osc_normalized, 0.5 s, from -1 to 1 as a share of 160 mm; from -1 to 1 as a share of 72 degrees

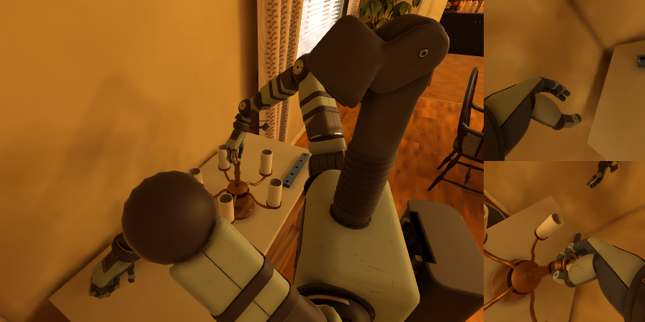R 395 -424 1053, -2 -1 -100, 37 93 -2, 20, tips 12 23 104, 20 55 105, 5 56 105, -9 37 47. L 503 138 1091, 0 1 -100, -71 -70 -1, 38, tips 13 -14 104, 20 -64 105, 5 -65 105, -8 -34 55. Base. Camera 150 337 1642, 23 -77 -60, -96 -27 -2

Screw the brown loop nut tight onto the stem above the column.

[0.009, 0.010, -0.003, -0.003, 0.002, -0.833, 0.86, 0.000, 0.000, 0.000, 0.000, 0.000, 0.000, 0.000, 0.000, 0.000, 0.000, 0.000, 0.000, 0.001, 0.003, -0.001, 0.000, 0.000, 0.000, 0.05, 0.000, 0.000, 0.000, 0.000, 0.000, 0.000, 0.000, 0.000, 0.000, 0.000, 0.000, 0.000, 0.000, 0.000, 0.000]
